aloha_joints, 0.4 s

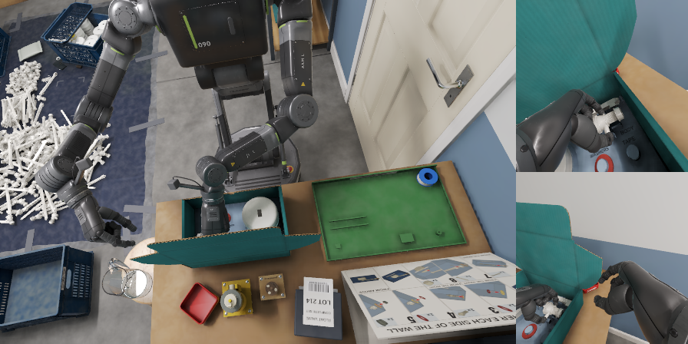R joints 34 42 -10 91 71 -63 16, 569 -284 1060, 15 59 -79, 98 3 20, 5, tips 15 38 124, 21 80 126, 5 36 72, -9 33 67, -20 34 62. L joints 53 -1 -66 70 13 -68 70, 561 -110 905, 9 -20 -98, -100 -2 -8, 24, tips 15 -20 124, 16 -72 126, 6 -45 62, -10 -43 56, -22 -42 50. Torso joints 374. Base. Camera 790 110 1776, -43 -6 -90, 10 99 -11
[0.924, -0.016, -1.147, 1.227, 0.233, -1.184, 1.222, 0.25, 0.015, -0.020, 0.124, 0.016, -0.072, 0.126, 0.006, -0.045, 0.062, -0.010, -0.043, 0.056, -0.022, -0.042, 0.050, 0.591, 0.731, -0.176, 1.581, 1.239, -1.096, 0.280, 0.05, 0.015, 0.038, 0.124, 0.021, 0.080, 0.126, 0.005, 0.036, 0.072, -0.009, 0.033, 0.067, -0.020, 0.034, 0.062, 0.374, 0.000, 0.000, 0.000]

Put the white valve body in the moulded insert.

[0.931, -0.028, -1.122, 1.163, 0.308, -1.149, 1.168, 0.09, 0.016, -0.034, 0.121, 0.017, -0.057, 0.122, 0.006, -0.044, 0.063, -0.011, -0.043, 0.056, -0.021, -0.041, 0.051, 0.591, 0.731, -0.176, 1.581, 1.239, -1.096, 0.280, 0.05, 0.015, 0.038, 0.124, 0.022, 0.080, 0.126, 0.005, 0.035, 0.073, -0.009, 0.032, 0.068, -0.018, 0.033, 0.063, 0.374, 0.000, 0.000, 0.000]
